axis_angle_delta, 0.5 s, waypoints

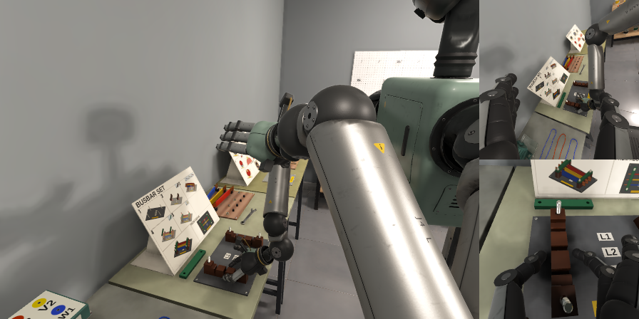R 535 -164 874, 75 -21 -63, -18 -98 11, 41, tips 0 -30 145, 23 96 134, 0 29 146, -23 98 133. L 434 48 1381, 37 -85 -37, -88 -21 -42, 126, tips 0 76 145, 23 -74 147, 0 -74 147, -23 -74 147. Base. Camera 378 630 1548, 15 -94 -31, -99 -16 1

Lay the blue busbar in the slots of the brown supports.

right position: -0.1 0.0 8.8; rotation: 0.47 0.88 0.03 0.2; gripper: 4.2; thumb: 0.0 -0.1 0.0; index: 0.0 0.7 -0.5; middle: 0.0 0.0 0.0; ring: 0.0 0.4 -0.3
left position: 0.0 0.0 0.0
base: 0.0 0.0 0.0
